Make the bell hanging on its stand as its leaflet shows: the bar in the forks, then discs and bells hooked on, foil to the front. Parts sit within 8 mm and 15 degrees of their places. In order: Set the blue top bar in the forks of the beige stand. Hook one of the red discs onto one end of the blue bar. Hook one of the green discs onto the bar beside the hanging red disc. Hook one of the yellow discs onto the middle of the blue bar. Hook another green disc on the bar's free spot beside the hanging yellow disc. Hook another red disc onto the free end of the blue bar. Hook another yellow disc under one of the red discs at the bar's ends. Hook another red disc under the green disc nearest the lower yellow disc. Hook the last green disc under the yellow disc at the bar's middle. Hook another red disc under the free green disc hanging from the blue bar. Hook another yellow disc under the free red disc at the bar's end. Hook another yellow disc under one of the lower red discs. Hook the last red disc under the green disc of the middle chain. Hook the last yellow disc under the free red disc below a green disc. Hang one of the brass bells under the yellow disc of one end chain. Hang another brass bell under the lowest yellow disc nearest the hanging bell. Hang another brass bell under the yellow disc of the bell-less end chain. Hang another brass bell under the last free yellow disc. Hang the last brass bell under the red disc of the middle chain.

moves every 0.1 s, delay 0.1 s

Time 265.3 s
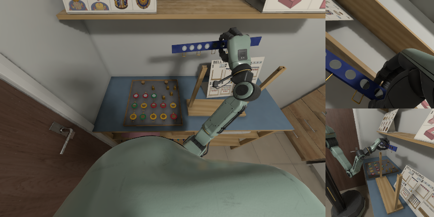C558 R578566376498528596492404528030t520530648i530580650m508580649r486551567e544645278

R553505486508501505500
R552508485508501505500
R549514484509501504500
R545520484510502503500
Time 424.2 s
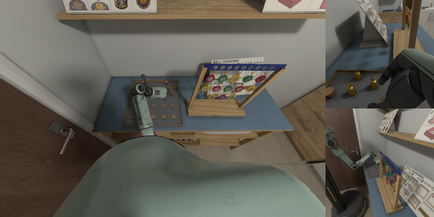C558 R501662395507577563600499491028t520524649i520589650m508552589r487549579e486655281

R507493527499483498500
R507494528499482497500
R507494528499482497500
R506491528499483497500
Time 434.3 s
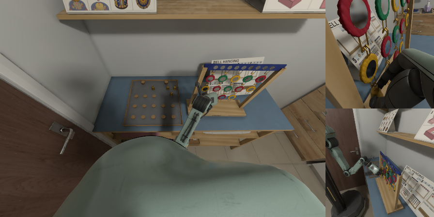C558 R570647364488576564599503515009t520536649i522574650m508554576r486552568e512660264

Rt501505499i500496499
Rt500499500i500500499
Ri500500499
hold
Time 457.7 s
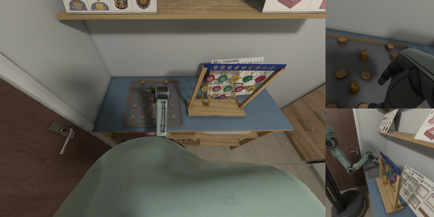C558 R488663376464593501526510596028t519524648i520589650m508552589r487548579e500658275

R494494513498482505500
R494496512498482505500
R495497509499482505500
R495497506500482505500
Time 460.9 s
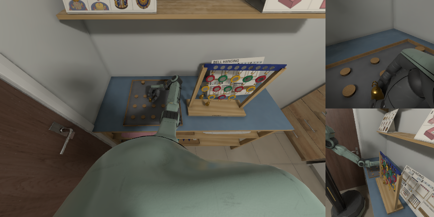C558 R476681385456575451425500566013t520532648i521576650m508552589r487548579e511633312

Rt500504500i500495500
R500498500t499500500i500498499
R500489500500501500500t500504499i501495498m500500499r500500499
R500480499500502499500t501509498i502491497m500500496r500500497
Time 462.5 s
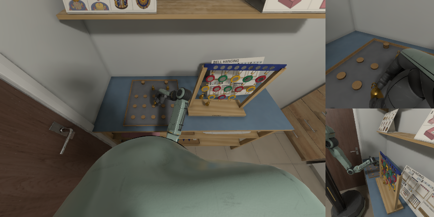C558 R491665363445582487480502598009t520534648i521572650m508554577r487550568e508660267

R534493476500518499500
R536494478500518499500
R539495480500518499500
R540495482500518499500
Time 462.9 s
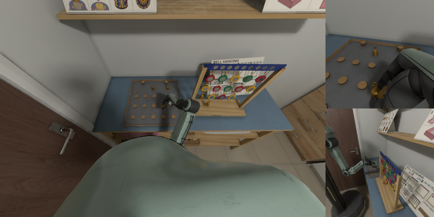C558 R506661353444583504509501600010t520535648i521572650m508554576r487552568e506663255

R541495483499518500500
R543494485499518500500
R544494486500518500500
R544494488500518500500
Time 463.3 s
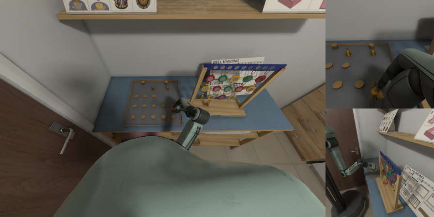C558 R525658346447583520537501593010t520535648i521572650m508554576r487552568e506664250

R545494489500519500500
R547494491501519500500
R549494492501519500500
R550493494501518500500
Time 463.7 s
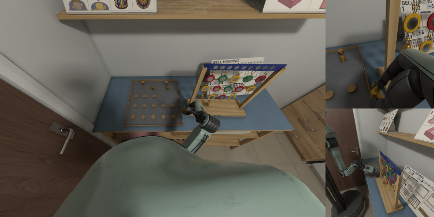C558 R545655342454581535562500579010t520535648i521572650m508554576r487552568e507664249

R552493497501518499500
R553494499501519499500
R553494501501518500500
R553494503501517499500
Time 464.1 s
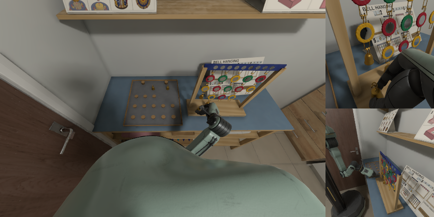C558 R568652341465580548581499559010t520535648i521572650m508554576r487552568e514662252

R554495505501517499500
R553496507501516499500
R553496509501516499500
R552496511501516500500
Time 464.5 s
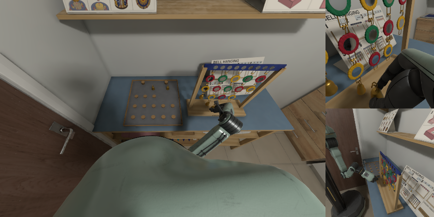C558 R592650344478579557593499538010t520535648i521572650m508554576r487552568e524659258

R552496512501516500500
R552496513501516499500
R551496515501516499500
R550496516501516500500
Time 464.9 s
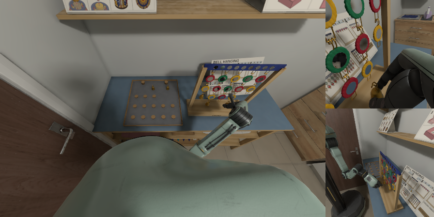C558 R615648349492578562599499515010t520535648i521572650m508554576r487552568e534654266

R548495516501515500500
R542495514501514500500
R535495513502513500500
R525496511502510499500
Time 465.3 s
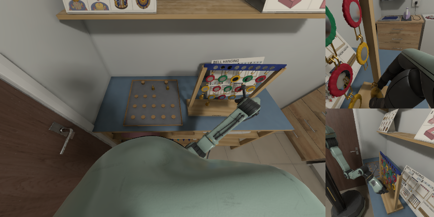C558 R635645356504577564600500494010t520535648i521572650m508554576r487552568e543647274

R516497509501507499500
R509498507
hold
R501500500500501500500
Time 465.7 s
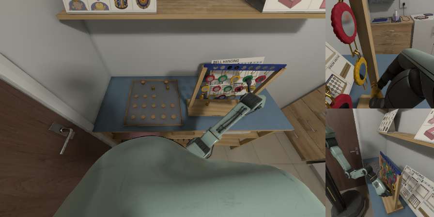C558 R642644359509576565599500486010t520535648i521572650m508554576r487552568e546644277

R500500500
hold
hold
R500500503500500499500
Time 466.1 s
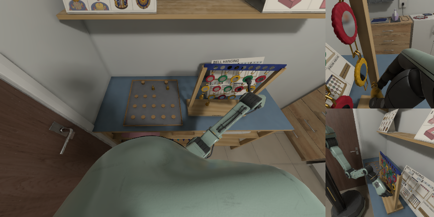C558 R642644359510576565599500485010t520535648i521572650m508554576r487552568e546644277

R500499507501500499500
R499499509
R499500509
R500500507
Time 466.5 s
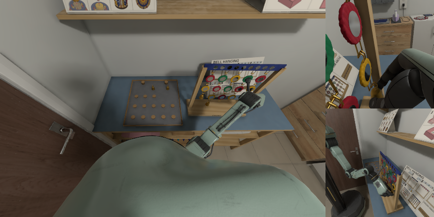C558 R642644362510575565599500485010t520535648i521572650m508554576r487552568e546643278

R500501504
R500504501
R499506500
R499506500
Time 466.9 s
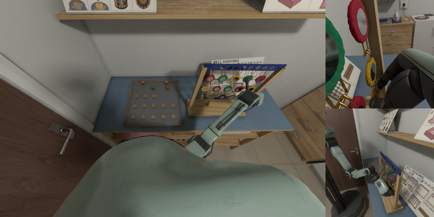C558 R642646364510575565599500485010t520535648i521572650m508554576r487552568e545643279

R500505500
hold
hold
hold
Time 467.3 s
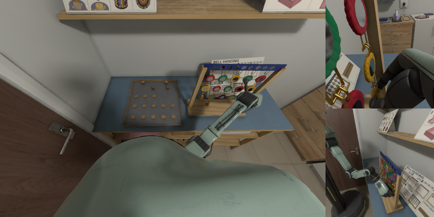C558 R642647364510575565599500485010t520535648i521572650m508554576r487552568e545644278

Rt500507498i501494498
Rt500501500i500499500
Rt500499500i500501500
hold
Rt500499500i500501500
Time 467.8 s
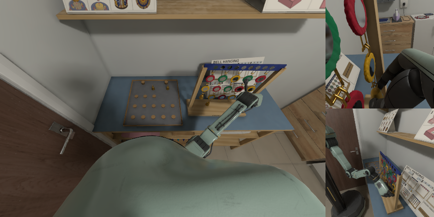C558 R642647364510575565599500485013t520533648i521574650m508554576r487552568e545644278

hold
Rt500496500i499504500
Rt500492500i498510500m500501504r500498505
Rt500490500i499513499m500498508r500497508
Rm500496507r500497508
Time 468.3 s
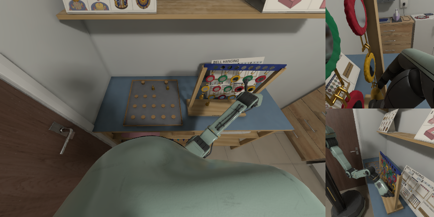C558 R642647364510575565599500485021t520528648i520580650m508555578r487551570e545644278

Rt500497500i500506500m500498507r500499506
Ri499507501m500501504r500500504
Rt500501500i499507501m500502504r500500503
R501500499i499507500m500500503
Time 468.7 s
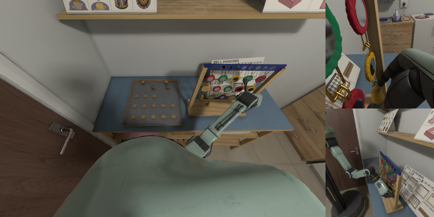C558 R642647364510575565599500485027t519523648i520585650m508552586r487549578e545644278

R501500495i499508500m500500502
R500500487m500500502
R492501483500498500500i500503500
R475504483499496501500i500499500
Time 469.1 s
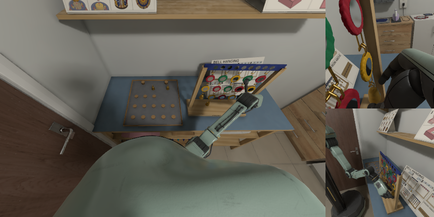C558 R640647359510575565599499486030t520524648i519592650m508553589r487549579e543646275

R461506485499494501500i500497500
R453505486499493501500i500496500
R450503485499492501500
R449501485500492501500
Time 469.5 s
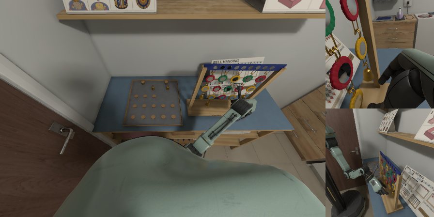C558 R624649353504576565600500493029t520524648i519589650m508553590r487549579e532654267

R449501485500492501500
R449501486500492502500
R449501487500492502500
R448502490500492501500
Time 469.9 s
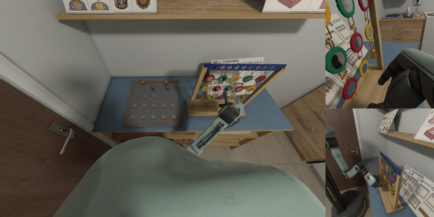C558 R601649346497576565600501504028t520524648i519589650m508553590r487549579e519660258

R447503492500492501500
R447504494500491502500
R447504496500491502500
R447505499500491501500
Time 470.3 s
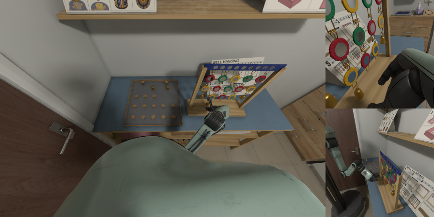C558 R578650343488576564599502516028t520524648i519589650m508553590r487549579e506664249

R447505502500490501500
R447504505500489502500
R448504508501489502500
R449504512501489501500
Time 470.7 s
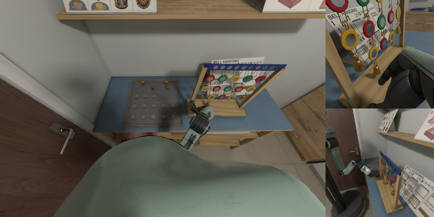C558 R551653344477575562595503531028t520524648i519589650m508553590r487549579e498665240

R450503517501488501500
R452503523502487502500
R456502529503487501500
R460500535503488501500
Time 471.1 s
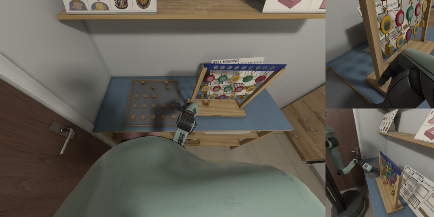C558 R532654352468574559589503546028t520524648i519589650m508553590r487549579e497665239

R465499541503488501500
R472499546503488501500
R478499549503489501500
R484500552503490501500
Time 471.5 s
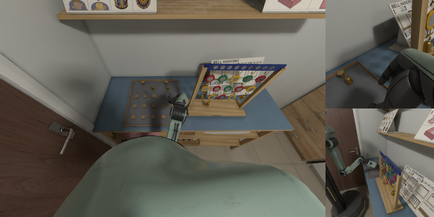C558 R518653370457572555579501561028t520524648i519589650m508553590r487549579e501664252

R490503553503490501500
R496507553502491501500
R503511552502492501500
R509517549502493500500
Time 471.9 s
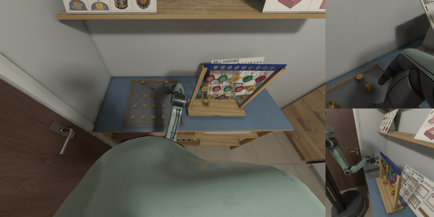C558 R514656393448570550570500572028t520524648i519589650m508553590r487549579e505660269

R513522543502494500500
R514524532501496501500
R513524522500498501500
R509520513
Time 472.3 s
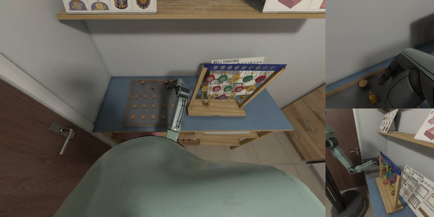C558 R518665409443569546563500578028t520524648i519589650m508553590r487549579e510655280

R505514507501500500500
R502507503
R501502501
hold
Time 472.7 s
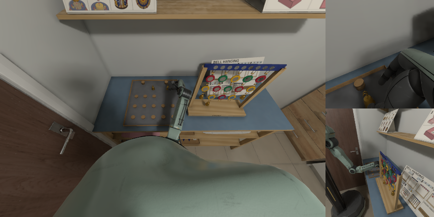C558 R520670412443568545562500578028t520524648i519589650m508553590r487549579e511655281

hold
R494510506t500502500i500498500
R488520511500499500500t500504500i500496500
R486522511i500496500
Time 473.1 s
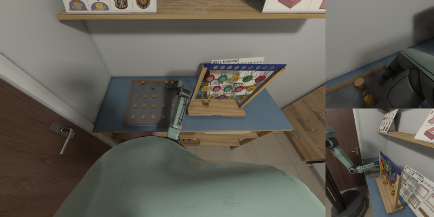C558 R517676415442568545561500579025t520526648i519586650m508553590r487549579e510654282

R488518509t500504500i501496500
R492513506t500503500i501496500
R496507503t500503500i501496500
R498503501t500503500i500496500
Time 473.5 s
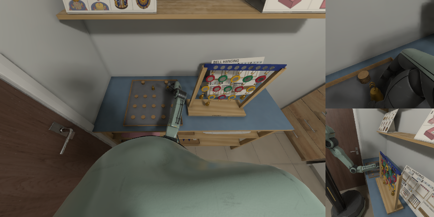C558 R514681417442568545562500579020t520529648i521582650m508553590r487549579e509654283

Rt500504500i500496500
Ri500496500
Rt499504500i500496500
Rt499504500i500496500
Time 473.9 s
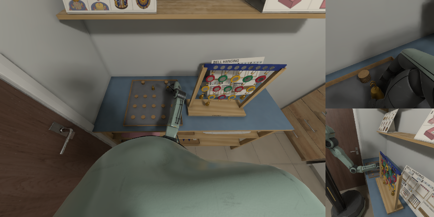C558 R514681417442568545562500579012t519534649i521577650m508553590r487549579e509654283

Ri500496500
Rt500504500i500496500
R500498500t500501500i500499500
R499489499t501505498i501495498m500500498r500500499
R498480496t501510497i501491497m500499496r500500496
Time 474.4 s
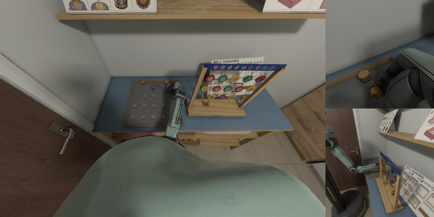C558 R514679417442568545562500579010t519535649i521575650m508553589r487549579e509654283

R491480482499503500500t501511497i501490497
R484485466498506500500m500500496r500500496
R482488455497508500500m500500496r500500497
R486488451497509500500m500500496r500500497
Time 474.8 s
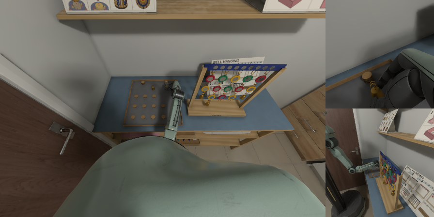C558 R509672407446569548567501574008t519537648i521574650m508552585r487549575e504659271

R493489449496510500500m500500496r500501497
R499490448496511500500
R506491449496511500500m500500496r500501497
R512491450496511500500
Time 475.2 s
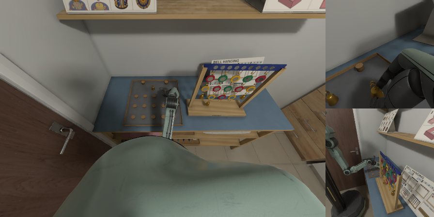C558 R509667382456572553580505560008t519537648i521574650m509553580r487550571e499664253

R519492453495511500500m500500497r500501497
R525494456495512500500
R531495459495513500500m500501498r500501498
R536496462496514500500
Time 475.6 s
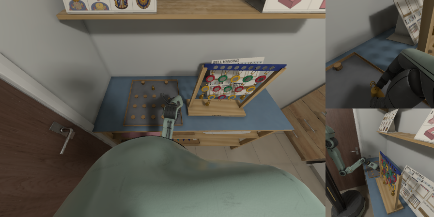C558 R518664364465575556588507546008t519537648i521574650m509553577r487551568e498665241

R540497467496514500500
R543498472497514500500
R546499477498514500500
R548500481499515499500
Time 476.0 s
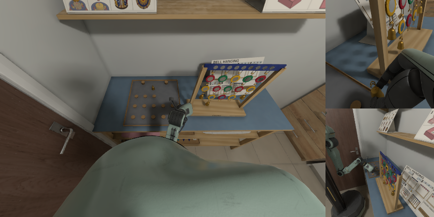C558 R536662351476577559596510526008t519537648i521574650m509553576r487551567e496665237

R549500485499515498500
R550500489500514498500
R552501494501513498500
R552502498502513497500
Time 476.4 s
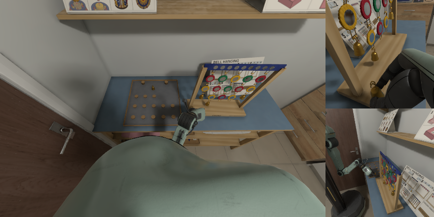C558 R558662345490577563599508506008t519537648i521574650m509553576r487551567e499665241

R552502502502513497500
R551503505502512497500
R551504508502511497500
R551504510502511497500
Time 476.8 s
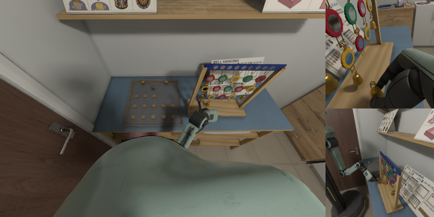C558 R581663346503575566599505489008t519537648i521574650m509553576r487551567e505664250

R551504513502511497500
R550504514502510497500
R548504515503510497500
R546503514503510497500
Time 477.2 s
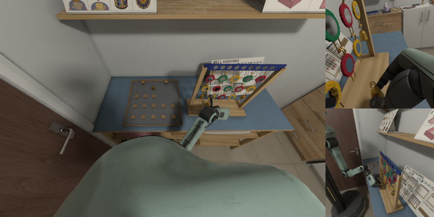C558 R604665352516572567597503474008t519537648i521574650m509553576r487551567e515661260

R539502513502509497500
R532501512502508498500
R523500510502506498500
R515500508501505499500
